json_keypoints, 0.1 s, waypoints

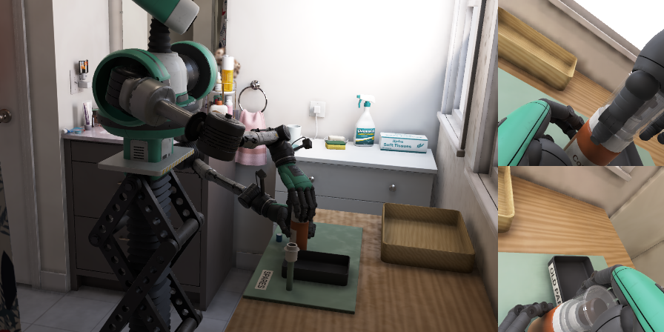R 441 -44 978, 0 0 -100, 76 -65 0, 61, tips 15 9 124, 21 85 126, 4 85 125, -12 86 122, -27 87 109. L 441 -39 913, 40 -86 -33, -91 -42 0, 43, tips 15 -18 124, 24 -76 125, 7 -76 125, -10 -40 63, -21 -39 56. Base. Camera 657 -1541 1529, -23 94 -27, 97 25 4
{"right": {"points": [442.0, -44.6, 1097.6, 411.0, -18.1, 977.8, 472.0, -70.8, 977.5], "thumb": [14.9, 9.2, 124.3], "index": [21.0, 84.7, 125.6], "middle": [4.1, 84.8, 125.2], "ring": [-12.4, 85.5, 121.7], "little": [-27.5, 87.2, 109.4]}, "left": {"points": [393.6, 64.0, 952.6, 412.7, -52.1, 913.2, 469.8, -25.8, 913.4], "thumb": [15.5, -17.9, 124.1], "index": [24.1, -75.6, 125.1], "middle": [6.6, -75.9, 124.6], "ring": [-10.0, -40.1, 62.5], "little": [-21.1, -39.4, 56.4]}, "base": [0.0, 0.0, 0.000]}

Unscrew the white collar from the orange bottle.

{"right": {"points": [442.3, -44.4, 1097.5, 411.4, -18.0, 977.7, 472.3, -70.6, 977.4], "thumb": [15.1, 9.1, 124.4], "index": [21.0, 84.9, 125.6], "ring": [-12.4, 85.9, 121.7], "little": [-27.4, 87.0, 109.4]}, "left": {"points": [393.7, 64.5, 950.8, 419.2, -48.8, 911.9, 463.3, -28.4, 911.7], "thumb": [18.4, -58.2, 109.9], "index": [20.9, -51.6, 119.1], "middle": [5.5, -53.3, 117.2], "ring": [-9.9, -40.1, 58.6], "little": [-20.8, -39.7, 53.2]}, "base": [0.6, -0.2, 0.001]}
